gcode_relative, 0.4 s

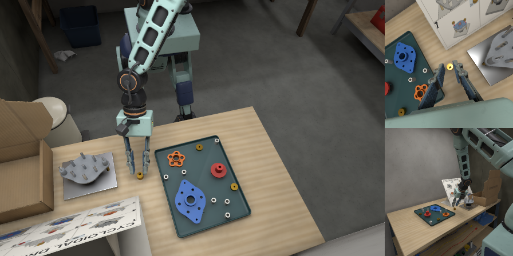R 551 -160 59, 51 -11 -85, -26 -97 -3, 27. Base. Camera 905 -142 806, -51 21 -83, 27 96 8

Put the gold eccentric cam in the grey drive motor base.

G91 G1 X2.9 Y2.2 Z2.1 A-1.4 B0.4 C-16.1 S27.0
